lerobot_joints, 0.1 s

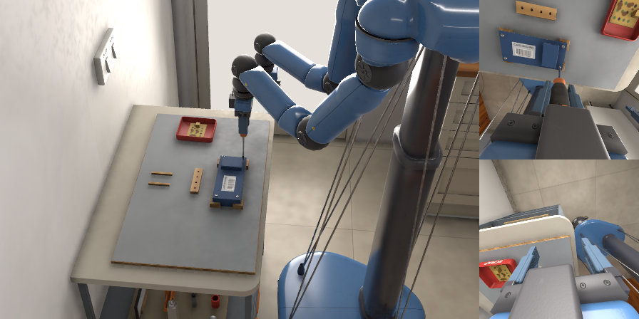R joints 46 -4 100 0 -96 49, 311 -453 102, 0 0 -100, -100 8 0, 86. L joints -53 24 79 0 -103 47, 379 -182 189, 0 0 -100, -11 -99 0, 33. Torso joints 829. Base. Camera 377 1392 1468, 1 -74 -67, -100 -1 0
{"right_j1.pos": 45.7, "right_j2.pos": -3.9, "right_j3.pos": 99.9, "right_j4.pos": 0.0, "right_j5.pos": -96.1, "right_j6.pos": 49.1, "right_grip.pos": 92, "left_j1.pos": -53.0, "left_j2.pos": 23.8, "left_j3.pos": 79.4, "left_j4.pos": 0.0, "left_j5.pos": -103.3, "left_j6.pos": 46.8, "left_grip.pos": 35, "t1.pos": 828.9, "forward.pos": 0.0, "left.pos": 0.0, "turn_left.pos": 0.0}

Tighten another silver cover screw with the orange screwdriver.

{"right_j1.pos": 45.7, "right_j2.pos": -3.8, "right_j3.pos": 99.8, "right_j4.pos": 0.0, "right_j5.pos": -96.1, "right_j6.pos": 49.1, "right_grip.pos": 92, "left_j1.pos": -52.8, "left_j2.pos": 23.7, "left_j3.pos": 78.9, "left_j4.pos": 0.0, "left_j5.pos": -102.8, "left_j6.pos": 17.7, "left_grip.pos": 0, "t1.pos": 828.6, "forward.pos": 0.2, "left.pos": -0.2, "turn_left.pos": 0.0}
